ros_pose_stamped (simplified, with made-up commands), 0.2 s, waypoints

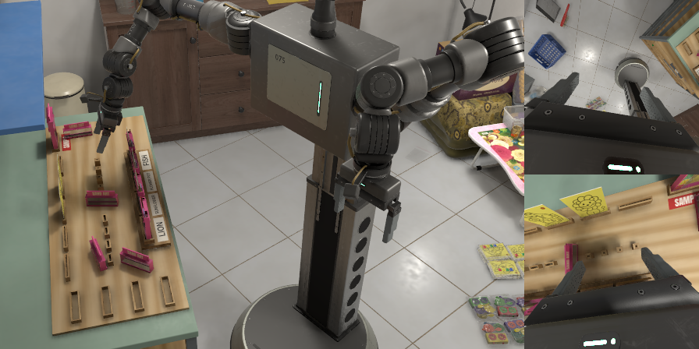R 356 -662 168, 35 -20 -92, -48 -88 1, 100. L 410 433 572, 0 0 -100, 0 -100 0, 110. Base. Camera 1228 952 1439, -56 -55 -62, -71 70 2
right_pose: {position: {x: 0.3561, y: -0.6618, z: 0.1676}, orientation: {x: 0.948, y: -0.243, z: 0.198, w: 0.053}}
right_gripper: {position: 0.1003}
left_pose: {position: {x: 0.4096, y: 0.4325, z: 0.5722}, orientation: {x: -1.000, y: 0.000, z: 0.000, w: 0.000}}
left_gripper: {position: 0.1100}
base: {forward: 0.0000, left: 0.0000, turn_left: 0.000}

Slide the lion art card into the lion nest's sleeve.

right_pose: {position: {x: 0.4058, y: -0.6677, z: 0.1563}, orientation: {x: 0.947, y: -0.243, z: 0.202, w: 0.057}}
left_pose: {position: {x: 0.4091, y: 0.4328, z: 0.5722}, orientation: {x: -1.000, y: 0.000, z: 0.000, w: 0.000}}
